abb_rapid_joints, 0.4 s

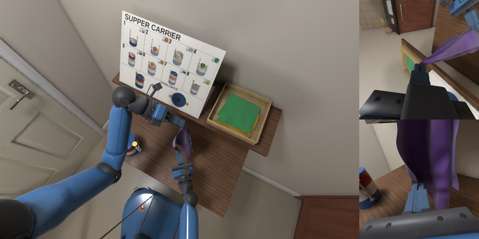R joints -26 -15 97 64 -15 109, 471 30 159, 74 62 -25, 65 -76 7, 2. L joints 2 20 122 57 -108 -148, 520 53 431, 24 -79 -56, 15 60 -78, 2. Torso joints 791. Base. Camera 293 -51 1037, 36 17 -92, 47 -88 2
T_ROB_R: MoveAbsJ [-25.6,-15.4,97.4,63.8,-15.3,109.4], vmax, fine, tool0;
T_ROB_R: g_MoveTo 1.8;
T_ROB_L: MoveAbsJ [2.0,20.4,121.6,57.2,-108.0,-147.6], vmax, fine, tool0;
T_ROB_L: g_MoveTo 1.8;
Set_torso [791.2];
Set_base [0.0,0.0,0.0];

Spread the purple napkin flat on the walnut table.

T_ROB_R: MoveAbsJ [-21.6,-19.6,104.8,51.1,-20.1,116.0], vmax, fine, tool0;
T_ROB_R: g_MoveTo 2.9;
T_ROB_L: MoveAbsJ [2.1,17.5,126.0,52.8,-105.4,-142.5], vmax, fine, tool0;
T_ROB_L: g_MoveTo 3.3;
Set_base [0.1,0.0,0.0];
